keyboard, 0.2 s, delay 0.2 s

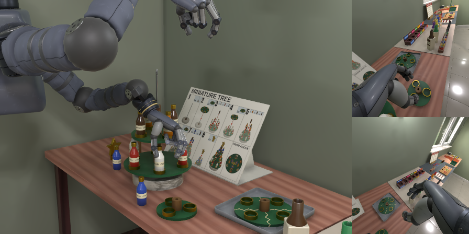R 57 76 1080, 18 90 39, 90 0 -43, 43, tips 14 18 124, 24 75 125, 6 76 125, -10 40 66, -22 39 60. L -27 452 1259, -4 91 -41, -100 0 9, 46, tips 15 -16 124, 23 -77 126, 6 -78 125, -10 -41 66, -22 -39 60. Base. Camera 1409, 0 26 97, 100 0 0

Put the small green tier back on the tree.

L> d11 f38 s6 k1 q1 x1
